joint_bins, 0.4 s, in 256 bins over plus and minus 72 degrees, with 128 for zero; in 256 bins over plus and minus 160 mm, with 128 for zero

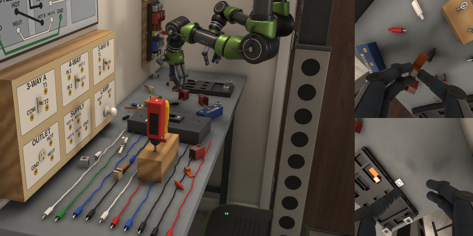R joints 42 -19 115 40 -104 84, 308 -331 953, 0 0 -100, -46 -89 0, 43, tips 0 -31 145, 12 30 147, -12 29 147. L joints -25 -10 108 14 -74 164, 363 55 944, -25 6 -97, 71 -67 -23, 3, tips 0 14 145, 12 -10 146, -12 -4 146. Torso joints 799. Base. Camera -35 1703 1492, 22 -90 -38, -97 -25 4

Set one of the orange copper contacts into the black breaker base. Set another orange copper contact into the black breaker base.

128 128 128 128 128 128 87 128 128 128 128 128 128 128 128 128 107 150 100 135 131 130 0 128 128 128 128 127 129 128 128 128 128 128 128 128
